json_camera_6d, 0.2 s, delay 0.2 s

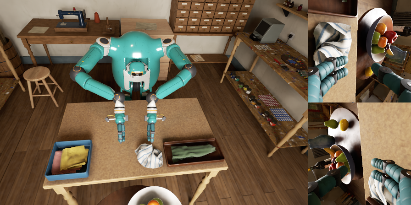R -183 206 1006, 7 100 -6, -11 7 99, 40, tips 0 -29 145, 12 28 146, -12 28 147. L -15 207 1025, -2 100 -8, 13 -7 -99, 39, tips 0 29 146, 12 -28 147, -12 -28 147. Base. Camera 1000, 7 -72 -69
{"right": {"position": [-0.183, 0.206, 1.006], "rotation": [-0.992, 0.060, -0.111, -0.106, 0.068, 0.992], "gripper": 0.040, "thumb": [0.000, -0.029, 0.145], "index": [0.012, 0.028, 0.146], "middle": [-0.012, 0.028, 0.147]}, "left": {"position": [-0.015, 0.207, 1.025], "rotation": [0.991, 0.027, 0.132, 0.134, -0.072, -0.988], "gripper": 0.039, "thumb": [0.000, 0.029, 0.146], "index": [0.012, -0.028, 0.147], "middle": [-0.012, -0.028, 0.147]}, "base": [0.000, 0.000, 0.000]}

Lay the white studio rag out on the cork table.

{"right": {"position": [-0.183, 0.206, 1.006], "rotation": [-0.992, 0.060, -0.110, -0.106, 0.068, 0.992], "gripper": 0.039, "thumb": [0.000, -0.028, 0.145], "index": [0.012, 0.028, 0.146], "middle": [-0.012, 0.027, 0.147]}, "left": {"position": [-0.016, 0.207, 1.025], "rotation": [0.991, 0.027, 0.132, 0.133, -0.072, -0.988], "gripper": 0.039, "thumb": [0.000, 0.028, 0.146], "index": [0.012, -0.027, 0.147], "middle": [-0.012, -0.028, 0.147]}, "base": [0.010, 0.033, -0.023]}
